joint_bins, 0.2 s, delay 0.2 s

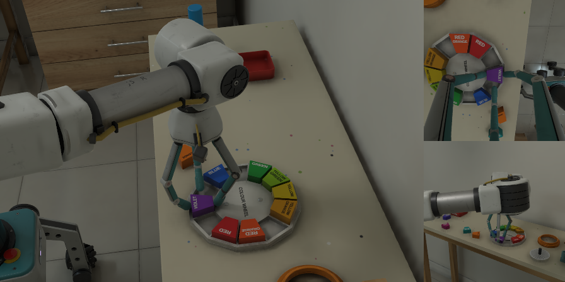R joints 120 67 -116 95 -83 82 62, 548 -365 809, -1 0 -100, -81 58 0, 41, tips 0 -28 200, 25 15 200, -19 11 198. Torso joints 218. Camera 459 -1030 1513, 13 75 -65, 97 -22 -6

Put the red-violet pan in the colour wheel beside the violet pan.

133 124 128 128 132 134 136 79 128 128 128 128 128 128 126 129 129 128
